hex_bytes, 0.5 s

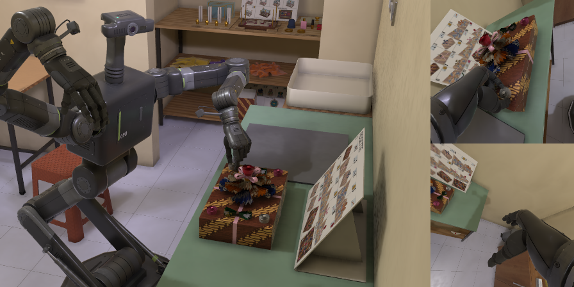R -291 495 1118, 0 100 0, 87 0 -49, 96, tips 15 -12 123, 21 106 124, 4 106 125, -13 107 122, -28 104 102. L 71 884 1601, 0 100 0, -43 0 90, 15, tips 15 -26 124, 15 -68 125, 7 -44 65, -10 -42 58, -21 -41 53. Base. Camera 977, 1 45 89, 100 -1 0

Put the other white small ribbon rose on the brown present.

800800800800800800000800800800800800800800800800800800800800800800800800800800800800C037FD87C8087F978880980080781C80180D8217FB80D825800800800
